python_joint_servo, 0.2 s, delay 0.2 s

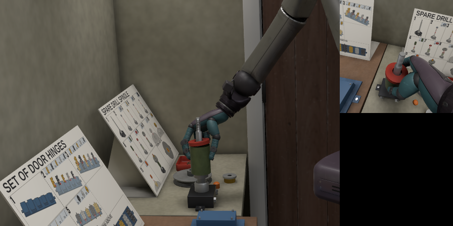R joints 4 32 10 110 70 34 -78, 495 183 135, -25 37 -90, 84 54 -1, 45, tips 17 17 125, 24 76 125, 7 77 125, -10 43 56, -22 42 51. Torso joints 675. Base. Camera -563 1080 559, 78 -59 -21, -61 -79 -7
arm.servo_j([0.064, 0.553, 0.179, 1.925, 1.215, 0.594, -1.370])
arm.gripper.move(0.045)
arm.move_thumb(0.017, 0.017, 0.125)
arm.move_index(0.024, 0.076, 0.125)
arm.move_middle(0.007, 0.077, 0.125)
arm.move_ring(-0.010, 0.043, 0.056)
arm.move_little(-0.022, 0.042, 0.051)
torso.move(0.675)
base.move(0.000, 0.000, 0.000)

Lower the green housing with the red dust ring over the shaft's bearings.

arm.servo_j([0.068, 0.574, 0.185, 1.930, 1.229, 0.577, -1.396])
arm.gripper.move(0.030)
arm.move_thumb(0.019, 0.054, 0.112)
arm.move_index(0.022, 0.058, 0.121)
arm.move_middle(0.006, 0.058, 0.119)
arm.move_little(-0.021, 0.041, 0.052)
